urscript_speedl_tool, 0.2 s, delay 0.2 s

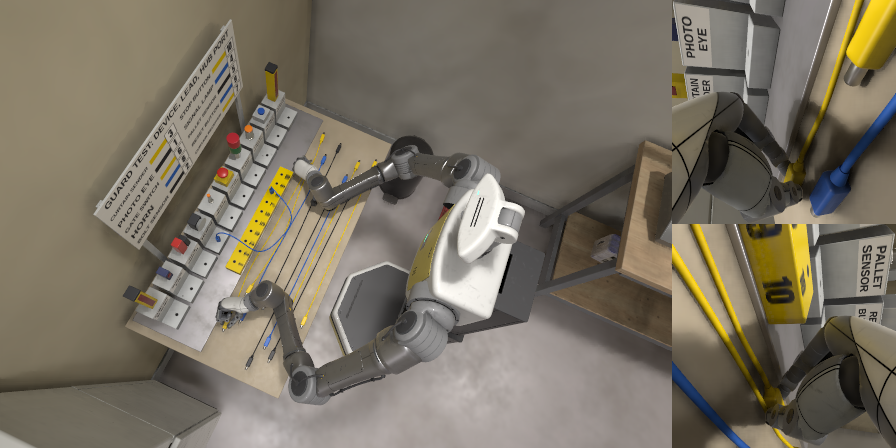R 42 1564 800, 28 71 65, -90 -4 44, 1, tips 16 37 134, 17 62 136, 7 47 74, -11 44 65. L -238 1564 155, -29 70 -65, 93 5 -36, 1, tips 16 -37 134, 18 -61 135, 7 -47 74, -11 -43 66. Base. Camera 1580, 10 94 33, 99 -10 0

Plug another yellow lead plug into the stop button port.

speedl(in_tool([-0.060, -0.023, -0.081, 0.02, 0.19, 0.12]), a=5) # right
rq_move(255) # right
set_thumb([0.000, 0.000, 0.000]) # right
set_index([0.000, 0.000, 0.000]) # right
set_middle([0.000, 0.000, -0.009]) # right
set_ring([0.000, 0.002, -0.005]) # right
speedl(in_tool([-0.086, 0.052, -0.143, 0.00, 0.17, -0.10]), a=5) # left
rq_move(255) # left
set_thumb([0.000, 0.000, 0.000]) # left
set_index([0.000, 0.000, 0.000]) # left
set_middle([0.000, 0.000, -0.009]) # left
set_ring([0.000, -0.001, -0.005]) # left
set_base([0.000, 0.000, 0.00])
